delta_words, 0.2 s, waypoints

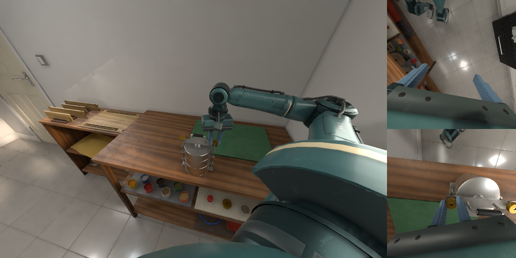R 89 365 413, 1 100 -1, -100 1 -9, 24. L -464 218 5, 0 100 0, -79 0 -62, 110. Base. Head -38 36. Camera 552, 0 59 81, 100 0 0

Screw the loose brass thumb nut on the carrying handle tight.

R right 0 cw 27 tipright 1 close 24 L right 0 B500500500
